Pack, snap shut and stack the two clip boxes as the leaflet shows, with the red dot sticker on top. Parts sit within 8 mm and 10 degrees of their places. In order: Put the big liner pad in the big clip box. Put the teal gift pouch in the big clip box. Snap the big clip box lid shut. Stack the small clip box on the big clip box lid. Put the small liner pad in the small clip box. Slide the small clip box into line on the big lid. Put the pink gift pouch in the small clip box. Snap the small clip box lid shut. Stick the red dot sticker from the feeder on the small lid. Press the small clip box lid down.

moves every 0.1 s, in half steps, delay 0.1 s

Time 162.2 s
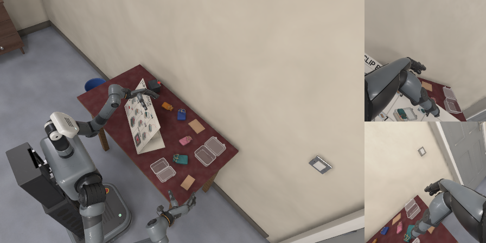C555 R530793350506536593599507490096t517487622i529606624m506607625r482607621e433827287 L482786488577545455449500414096t517513622i529394624m506393625r482393621e385841468

hold
L492494507504502501500
L481484519510508503500
L470476530516512505500
L462472539521514505500
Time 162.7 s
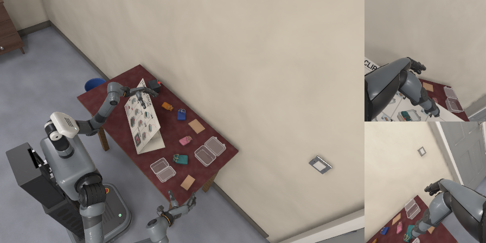C555 R530794350506536593599507490096t517487622i529606624m506607625r482607621e433827287 L478783491574550454445505417096t517513622i529394623m506393625r482393621e384839473

L455468541521516505500
L454468543520518507500
L461472536518516506500
L471480526512510504500
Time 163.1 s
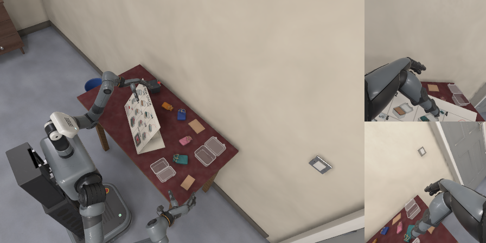C555 R530793350506536593599507490096t517487622i529606624m506607625r482607621e433827287 L468777500565560454434515426096t517513622i529394623m506393625r482393621e382833482

L484490515506504502500
L494496505
hold
L500500500500500500500
hold
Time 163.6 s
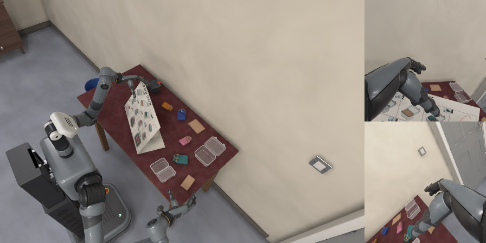C555 R530794350506536593599507490096t517487622i529606624m506607625r482607621e433827287 L466776502564562455433516428096t517513622i529394623m506393625r482393621e381831484

B505500504
B516500513
B531501526
R507504510 L507506510 B545502537
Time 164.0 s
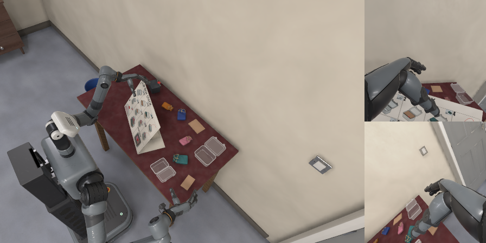C555 R535793359503535594600507494096t517487622i529606624m506607625r482607621e442827293 L466775508566562457436517425096t517513622i529394623m506393625r482393621e383831488

B553502542
L502504507 B555502542
B551502540
B542501534
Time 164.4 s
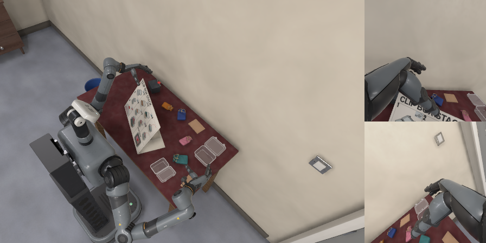C555 R555794396491536593599507507096t517487622i529606623m506607625r482607621e470827316 L467776535571562466446516418096t517513622i529394623m506393625r482393621e386831502

B530501523
B514500510
R496496489 L498496493
R494496488
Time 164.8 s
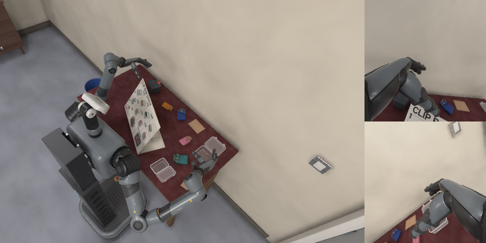C555 R560794408487536592599507512096t517487622i529606623m506607625r482607621e479827325 L467776543572562469449516415096t517513622i529394623m506393625r482393621e387831507

hold
hold
hold
L500500500
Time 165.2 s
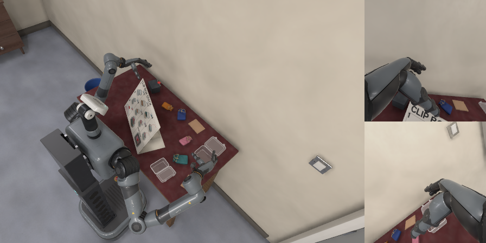C555 R560794407487536592599507511096t517487622i529606624m506607625r482607621e479827325 L467776543572562469449516415096t517513622i529394623m506393625r482393621e387831507

hold
hold
hold
R501472496514504495500t500501501i500499501m500498500r500498500
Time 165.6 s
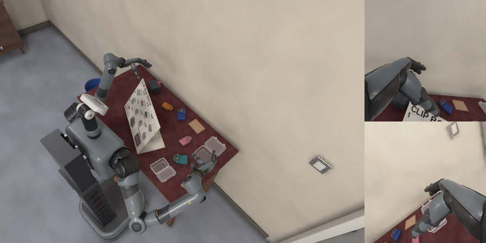C555 R560794407487536593599507511096t517487622i529606623m506607625r482607621e479827325 L467776542572562469449516415096t517513622i529394623m506393625r482393621e387831507

R501440488530506490500t500504501i500496501m500495500r500495500
R503414480545508486500i500496501m500495500
R505398474556508484500t500503501i500497501r500497500
R512394467562506486500
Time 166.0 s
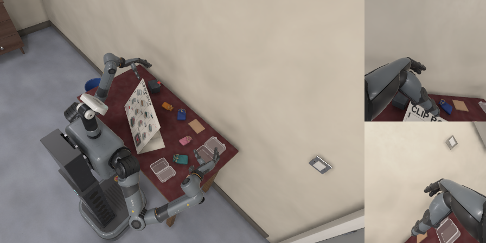C555 R561775403495507600600495506094t517491623i529602625m506602625r482602621e478835333 L466776542572562469449516415096t517513622i529394623m506393625r482393621e387831507

R521394461564502487500i500499500m500499500
R532400454565498493500
R540408450565494496500
R548420446564490500500
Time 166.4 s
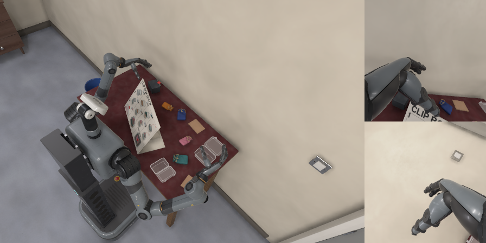C555 R567752393493461592599487502092t517492623i529601625m506601625r483601621e488842348 L466776542572562469449516415096t517513622i529394623m506393625r482393621e387831507

R555432446564486505500
R560448445564484510500
R566462447563482516500
R571476451559480521500
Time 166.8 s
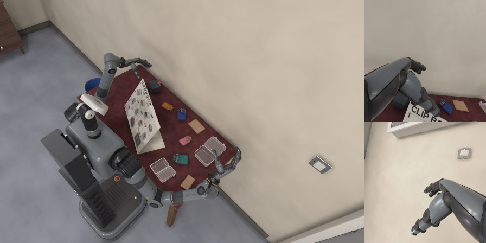C555 R580739380488423563599492508092t517492623i529601625m506601625r483601621e501841364 L467776542572562469449516415096t517513622i529394623m506393625r482393621e387831507

R573492455557478524500
R574510463553478529500
R575524476551478535500
R574540487549478538500
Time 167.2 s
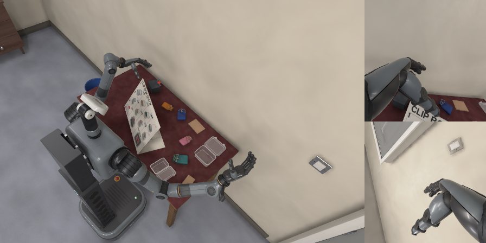C555 R594739372497405531598504522092t517492623i529601625m506601625r483601621e506839371 L467776542572562469449516415096t517513622i529394623m506393625r482393621e387831507

R570552497546478542500
R564562510543480546500
R559568524539480548500
R550574537536482549500
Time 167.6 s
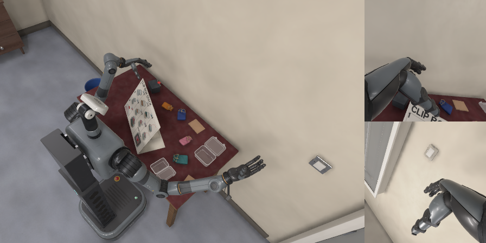C555 R612753372530405497586526544092t517492623i529601625m506601625r483601621e504841371 L467776542572562469449516415096t517513622i529394623m506393625r482393621e387831507

R544578548534484552500
R537584562531486555500e491464377
R528586570530488557500e506446390
R521590580526490559500e519442420
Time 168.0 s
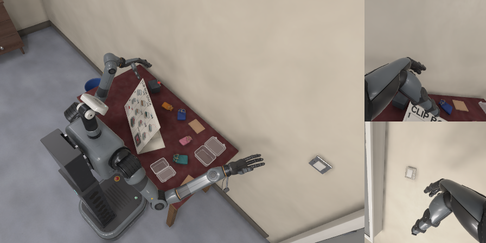C555 R621771384565427480567544560092t517492623i529601625m506601625r483601621e502835351 L467776542572562469449516415096t517513622i529394623m506393625r482393621e387831507

R510590587523492559500e530450455
R501586593521494560500e538460488
R494580595519496559500e541470515
R489572596517498557500e544480538
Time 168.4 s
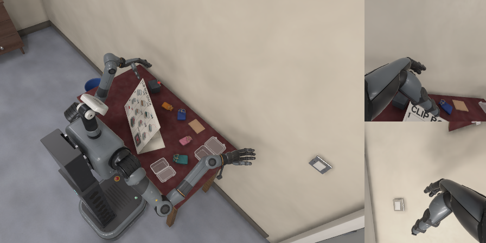C555 R622792403590465474542557570092t517492623i529601625m506601625r483601621e509827348 L467776542572562469449516415096t517513622i529394623m506393625r482393621e387831507

R483568597516498556500e542488554
R476566599514498555500e539492566
R469562599514500555500e536494576
R462558602511500556500e533496584
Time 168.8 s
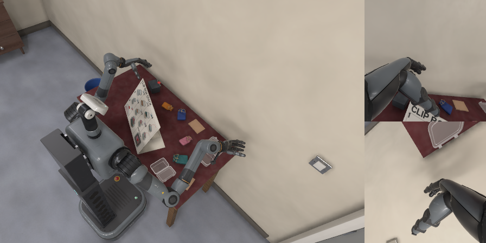C555 R617808425596507473517562577092t517492623i529601625m506601625r483601621e518825361 L467776542572562469449516415096t517513622i529394623m506393625r482393621e387831507

R458556601510500554500
R454552600510500554500
R451550600510502554500
R446548600511500553500
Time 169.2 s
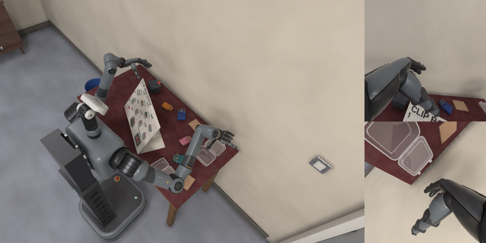C555 R607822447585546474493559581092t517492623i529601625m506601625r483601621e523823381 L467776542572562469449516415096t517513622i529394623m506393625r482393621e387831507

R443546597509500552500
R440544595508500553500
R437544595508498553500
R434542593511496553500
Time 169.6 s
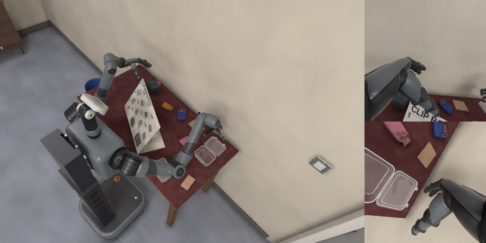C555 R592833468560577478471547584092t517492623i529601625m506601625r483601621e523820400 L467776542572562469449516415096t517513622i529394623m506393625r482393621e387831507

R434540590511494553500
R430542588512490554500
R430542588514488552500
R434544583516484549500
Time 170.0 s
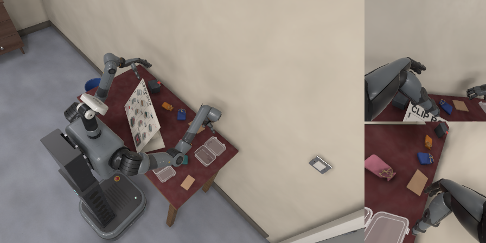C555 R576842488526596487452524584092t517492623i529601625m506601625r483601621e520814415 L467776542572562469449516415096t517513622i529394623m506393625r482393621e387831507

R440542575520482544500
R456532557517486535500
R473522537512490524500
R487512518507494510500
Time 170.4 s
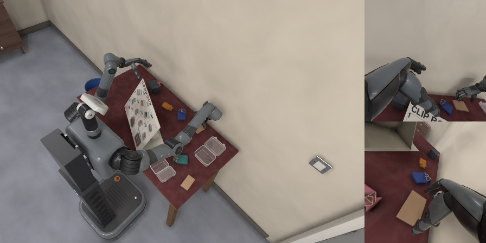C555 R565850502500600500439500579092t517492623i529601625m506601625r483601621e518805425 L467776542572562469449516415096t517513622i529394623m506393625r482393621e387831507

hold
hold
hold
hold
hold
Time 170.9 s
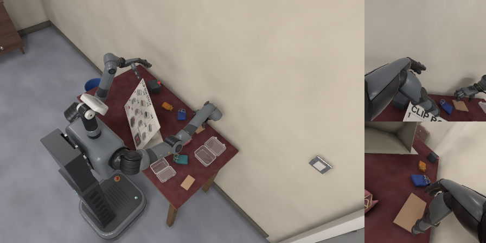C555 R564850502499600501438499579092t517492623i529601625m506601625r483601621e518804426 L467776542572562469449516415096t517513622i529394623m506393625r482393621e387831507

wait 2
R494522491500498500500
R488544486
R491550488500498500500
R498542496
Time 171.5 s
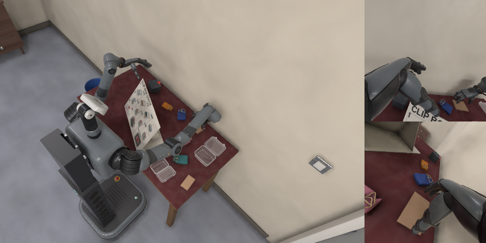C555 R563856500499600501438499578092t517492623i529601625m506601625r483601621e517809424 L467776542572562469449516415096t517513622i529394623m506393625r482393621e387831507

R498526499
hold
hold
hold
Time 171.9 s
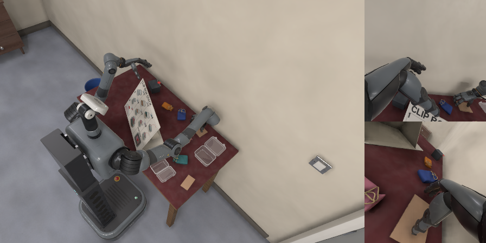C555 R562861500500600501437499578092t517492623i529601625m506601625r483601621e516810424 L467776542572562469449516415096t517513622i529394623m506393625r482393621e387831507

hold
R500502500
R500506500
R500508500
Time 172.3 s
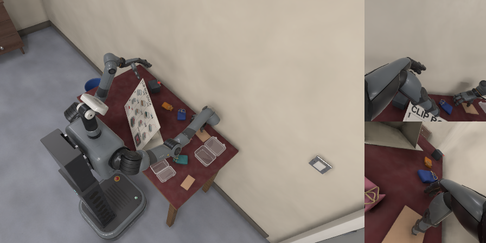C555 R562861500500600501437499578092t517492623i529601625m506601625r483601621e516810424 L467776542572562469449516415096t517513622i529394623m506393625r482393621e387831507

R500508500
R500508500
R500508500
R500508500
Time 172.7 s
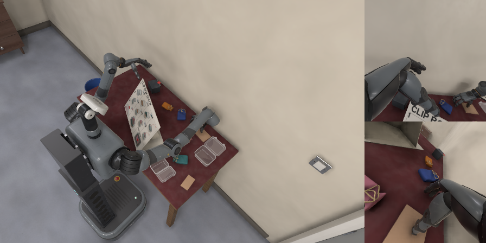C555 R562863500500600501437499578092t517492623i529601625m506601625r483601621e516809424 L467776542572562469449516415096t517513622i529394623m506393625r482393621e387831507

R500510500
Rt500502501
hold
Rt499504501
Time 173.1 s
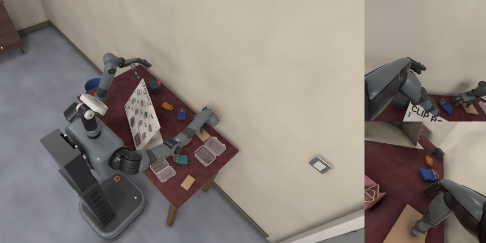C555 R562863500500600501437500578094t517490623i529601625m506601625r483601621e516809425 L466776542572562469449516415096t517513622i529394623m506393625r482393621e387831507

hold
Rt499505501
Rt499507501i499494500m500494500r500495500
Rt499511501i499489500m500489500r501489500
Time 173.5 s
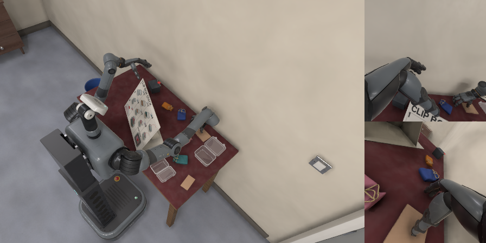C555 R562863500500600500438500578093t517491623i529601625m506601625r483601621e516809425 L466776542572562469449516415096t517513622i529394623m506393625r482393621e387831507

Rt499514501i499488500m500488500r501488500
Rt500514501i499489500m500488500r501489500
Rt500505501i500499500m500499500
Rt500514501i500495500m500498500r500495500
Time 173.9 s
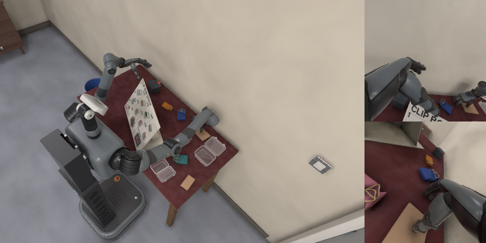C555 R563863500501600500438500578072t517497623i527585625m506586625r484587621e516809424 L466776542572562469449516415096t517513622i529394623m506393625r482393621e387831507

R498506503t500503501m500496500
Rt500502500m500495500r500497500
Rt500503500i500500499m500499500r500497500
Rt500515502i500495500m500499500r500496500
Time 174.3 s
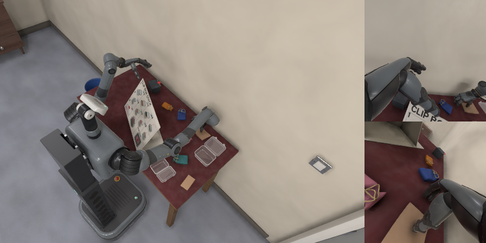C555 R563863500500600500437500578071t517495623i527582625m506583625r484583621e516809425 L466776542572562469449516415096t517513622i529394623m506393625r482393621e387831507

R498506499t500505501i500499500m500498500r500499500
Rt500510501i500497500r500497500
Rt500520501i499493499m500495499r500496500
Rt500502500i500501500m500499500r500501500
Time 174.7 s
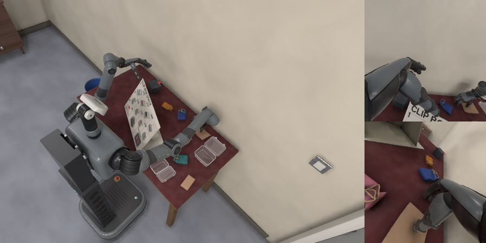C555 R563863500501600500437500578065t517498623i526579624m506581625r485579621e516809424 L466776542572562469449516415096t517513622i529394623m506393625r482393621e387831507

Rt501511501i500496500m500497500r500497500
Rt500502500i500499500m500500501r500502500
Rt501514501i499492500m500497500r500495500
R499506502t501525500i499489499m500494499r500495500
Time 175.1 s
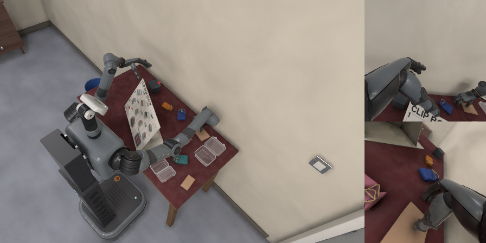C555 R563863500501600500437500578061t516499623i526575624m506579625r485578621e516809424 L466776542572562469449516415096t517513622i529394623m506393625r482393621e387831507

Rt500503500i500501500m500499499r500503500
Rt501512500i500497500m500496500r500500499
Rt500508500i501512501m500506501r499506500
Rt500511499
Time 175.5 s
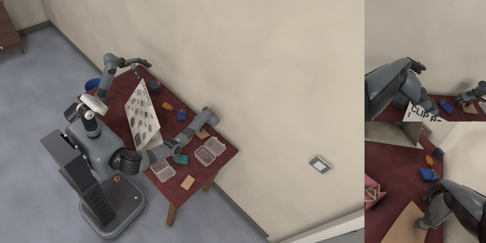C555 R563863500501600500437500578051t517505624i526570624m506575624r485577621e516809424 L466776542572562469449516415096t517513622i529394623m506393625r482393621e387831507

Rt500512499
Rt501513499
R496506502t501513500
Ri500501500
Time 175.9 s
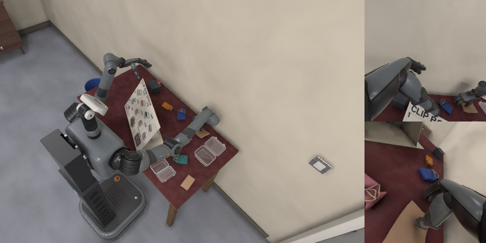C555 R563863500501600500437500578056t516508623i527580625m506581625r484581621e516809424 L466776542572562469449516415096t517513622i529394623m506393625r482393621e387831507

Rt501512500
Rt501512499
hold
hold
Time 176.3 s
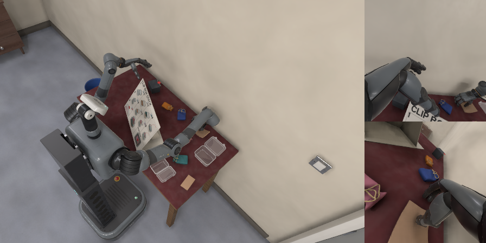C555 R563863500500600500437500578049t517515623i527581625m506581625r484581621e516809424 L466776542572562469449516415096t517513622i529394623m506393625r482393621e387831507

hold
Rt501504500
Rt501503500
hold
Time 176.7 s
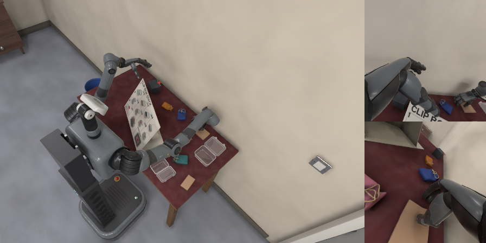C555 R563863500500600501437500578048t517516623i527581625m506581625r484581621e516809424 L466776542572562469449516415096t517513622i529394623m506393625r482393621e387831507

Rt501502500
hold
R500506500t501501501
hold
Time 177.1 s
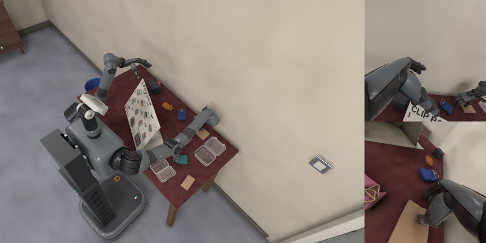C555 R563863500500600501437500578049t517515623i527581625m506581625r484581621e516809424 L466776542572562469449516415096t517513622i529394623m506393625r482393621e387831507

R498498499t500498501i500503500m500503500r500503500
R500476497t500491500i501508500m500508500r499508500
R508458486500496503500t500483500i501513500m500513500r499513500 L503500500
R526454462500490503500t500480499i501515500m500516500r499514500
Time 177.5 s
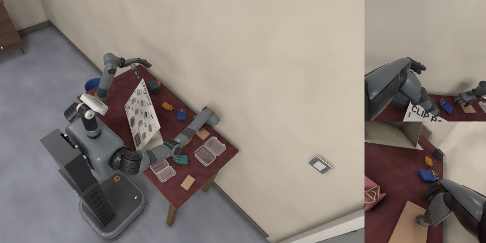C555 R563860500500600501437499578060t517510624i527587625m506586625r484587621e517809423 L467776542572562469449516415096t517513622i529394623m506393625r482393621e387831507

R536462444503486502500i501510500m500512500r499512500
R533476445502486501500i501506499
R524486461500490503500i500502500
R511494481499494502500
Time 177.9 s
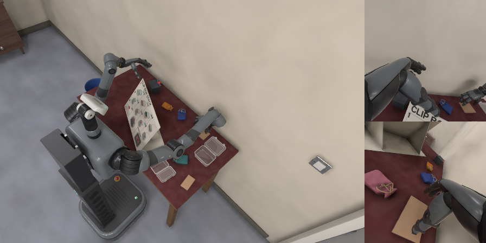C555 R569853489498600502430497571091t517492623i528600625m506600625r483601622e522805420 L467776542572562469449516415096t517513622i529394623m506393625r482393621e387831507

hold
R497500500 L497500500
hold
hold
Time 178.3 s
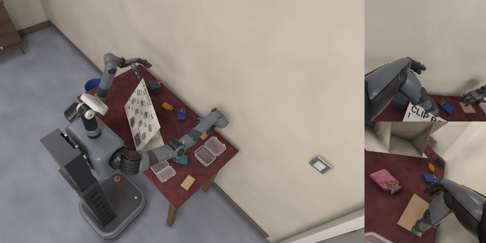C555 R570852488498600502429497570092t517492623i529601625m506601625r483601621e522804420 L467776542572562469449516415096t517513622i529394623m506393625r482393621e387831507

R500522500500498500500
R498540499500496497500
R498542499
R498532499498498499500
